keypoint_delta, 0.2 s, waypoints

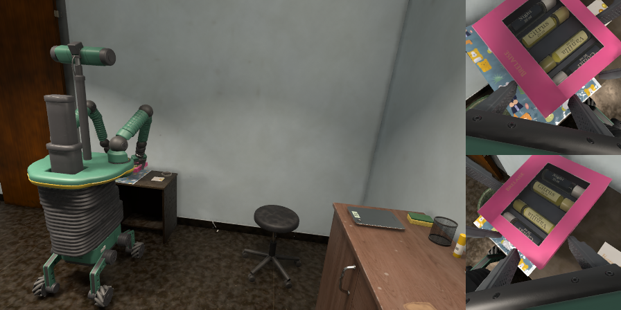R -730 825 2092, -28 91 30, 72 -1 69, 89. L -862 848 2111, 36 91 21, 51 0 -86, 94. Base. Camera 1453, 2 30 95, 100 -6 0

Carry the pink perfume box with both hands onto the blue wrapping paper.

R498500500501499501493500497 L504499500500498502507499496 B501503500
